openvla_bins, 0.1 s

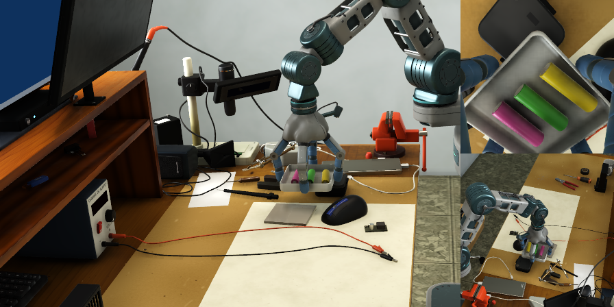R 187 50 1819, 10 93 35, -24 36 -90, 114, tips 0 -66 158, 66 0 158, 0 68 158, -67 0 158. Camera 760, -10 -93 -34

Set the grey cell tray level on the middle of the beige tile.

117 139 121 128 127 131 158 128 128 128 128 128 128 128 128 128 128 128 128
